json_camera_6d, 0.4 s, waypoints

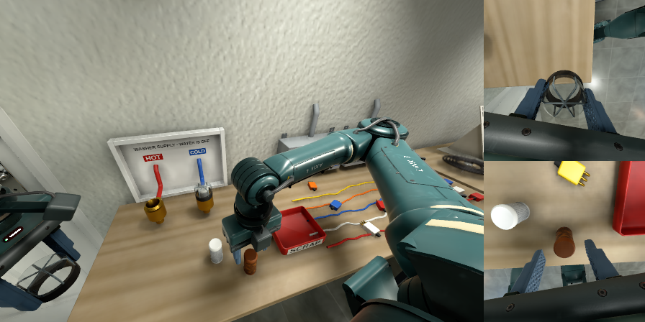R 21 207 373, 0 84 54, 90 -24 37, 58. L -292 176 246, 1 85 53, 0 53 -85, 53. Base. Head -27 32. Camera 458, 0 -85 -53
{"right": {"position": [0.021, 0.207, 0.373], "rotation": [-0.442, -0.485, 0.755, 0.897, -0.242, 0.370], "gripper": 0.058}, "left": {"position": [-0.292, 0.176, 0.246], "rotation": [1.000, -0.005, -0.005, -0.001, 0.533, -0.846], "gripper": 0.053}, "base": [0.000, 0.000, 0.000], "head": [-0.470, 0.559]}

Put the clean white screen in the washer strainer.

{"right": {"position": [-0.037, 0.173, 0.373], "rotation": [-0.504, -0.462, 0.730, 0.864, -0.270, 0.426], "gripper": 0.076}, "left": {"position": [-0.292, 0.176, 0.246], "rotation": [1.000, -0.006, -0.005, -0.001, 0.533, -0.846], "gripper": 0.047}, "base": [0.000, 0.000, 0.000], "head": [-0.468, 0.559]}
